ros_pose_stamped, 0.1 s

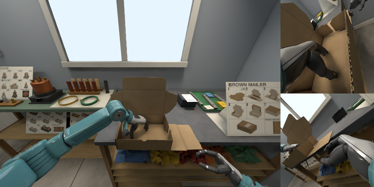R 449 -280 782, 19 98 -8, 98 -19 0, 26, tips 15 26 124, 21 67 125, 4 67 125. L 571 5 816, 1 0 -100, -56 83 0, 78, tips 15 -1 124, 22 -93 125, 4 -95 125. Base. Head 0 29. Camera 215 0 1259, 88 0 -48, 0 -100 0
right_pose: {position: {x: 0.4493, y: -0.2804, z: 0.7821}, orientation: {x: -0.566, y: -0.470, z: -0.522, w: 0.431}}
right_gripper: {position: 0.0256}
right_thumb: {thumb_x: 0.0149, thumb_y: 0.0265, thumb_z: 0.1242}
right_index: {index_x: 0.0213, index_y: 0.0671, index_z: 0.1254}
right_middle: {middle_x: 0.0042, middle_y: 0.0672, middle_z: 0.1251}
left_pose: {position: {x: 0.5713, y: 0.0050, z: 0.8164}, orientation: {x: -0.295, y: 0.956, z: -0.001, w: 0.004}}
left_gripper: {position: 0.0781}
left_thumb: {thumb_x: 0.0149, thumb_y: -0.0007, thumb_z: 0.1240}
left_index: {index_x: 0.0216, index_y: -0.0929, index_z: 0.1250}
left_middle: {middle_x: 0.0037, middle_y: -0.0947, middle_z: 0.1245}
base: {forward: 0.0000, left: 0.0000, turn_left: 0.000}
head: {pan: -0.001, tilt: 0.501}

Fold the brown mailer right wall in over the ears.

right_pose: {position: {x: 0.4700, y: -0.2789, z: 0.7911}, orientation: {x: -0.567, y: -0.471, z: -0.519, w: 0.433}}
right_index: {index_x: 0.0211, index_y: 0.0675, index_z: 0.1256}
right_middle: {middle_x: 0.0043, middle_y: 0.0673, middle_z: 0.1252}
left_pose: {position: {x: 0.5685, y: 0.0100, z: 0.8006}, orientation: {x: -0.295, y: 0.955, z: 0.023, w: -0.009}}
left_gripper: {position: 0.0632}
left_thumb: {thumb_x: 0.0149, thumb_y: -0.0030, thumb_z: 0.1241}
left_index: {index_x: 0.0213, index_y: -0.0930, index_z: 0.1250}
left_middle: {middle_x: 0.0047, middle_y: -0.0833, middle_z: 0.1265}
base: {forward: -0.0001, left: 0.0000, turn_left: 0.000}
